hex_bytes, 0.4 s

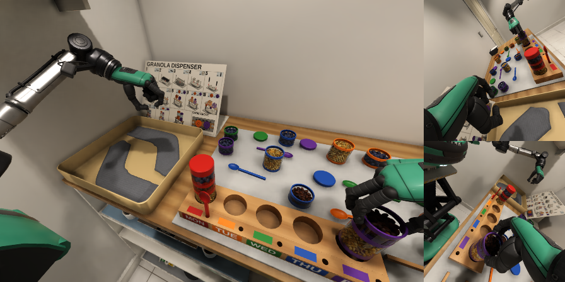R 271 293 135, -2 100 -2, -92 -2 40, 48, tips 14 14 124, 23 78 125, 4 77 124, -10 43 56, -22 42 50. L -192 228 460, 24 97 -1, -97 24 3, 10, tips 18 -29 106, 18 -65 108, 6 -43 74, -10 -40 66, -21 -39 60. Base. Head 23 31. Camera 439, -3 62 78, 100 5 0

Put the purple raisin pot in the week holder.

7F77FA8A77FC808800A6A800800800800800800800800800800800800800800800800800800800800800E58800800800800800800800800800800800800800800800800800800800800
